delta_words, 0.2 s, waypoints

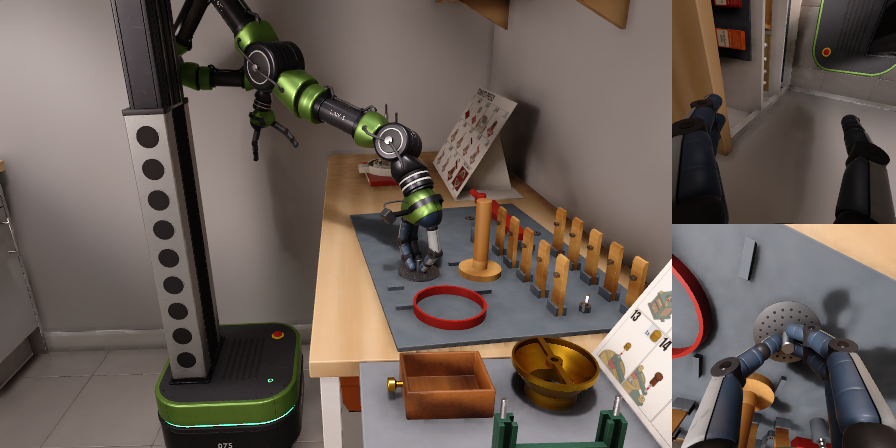R 147 429 887, 0 100 0, -52 0 86, 3, tips 0 -10 145, 12 10 147, -12 10 147. L -228 379 1739, 30 95 1, -95 30 -1, 126, tips 0 75 145, 12 -74 147, -12 -74 147. Base. Camera 1339, -1 36 93, 100 4 0

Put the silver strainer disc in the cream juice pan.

R left 1 up 7 near 1 close 3t500508497i500493497m500493497 L right 0 tipaway 0i500500500m500500500
